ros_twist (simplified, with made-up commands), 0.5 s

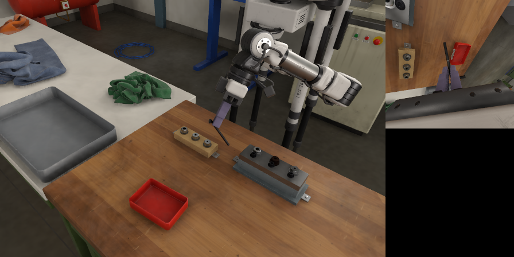R 736 130 217, 48 -11 -87, 76 54 35, 6. Base. Camera 1250 453 679, -61 -48 -63, -63 77 2

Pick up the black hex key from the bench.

twist: {linear: {x: -0.129, y: 0.210, z: -0.011}, angular: {x: -0.69, y: -0.02, z: 0.49}}
gripper: {position: 0.000}
cmd_vel: {linear: {x: 0.000, y: 0.000}, angular: {z: 0.000}}
